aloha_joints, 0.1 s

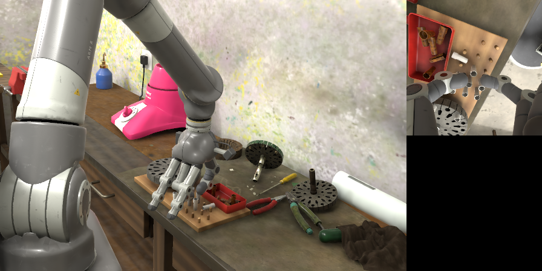R joints -64 25 -33 116 6 51 158, 444 278 55, 0 0 -100, -89 -45 0, 20, tips 0 -23 158, 30 122 160, 0 20 160, -30 120 161. Torso joints 631. Camera -4 -672 611, 41 84 -35, 91 -42 5
[-1.114, 0.444, -0.574, 2.025, 0.113, 0.893, 2.765, 0.13, 0.000, -0.023, 0.158, 0.030, 0.122, 0.160, 0.000, 0.020, 0.160, -0.030, 0.120, 0.161, 0.631]

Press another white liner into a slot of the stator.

[-1.112, 0.452, -0.573, 2.027, 0.118, 0.884, 2.767, 0.13, 0.000, -0.023, 0.158, 0.030, 0.125, 0.157, 0.000, 0.020, 0.160, -0.030, 0.125, 0.157, 0.631]
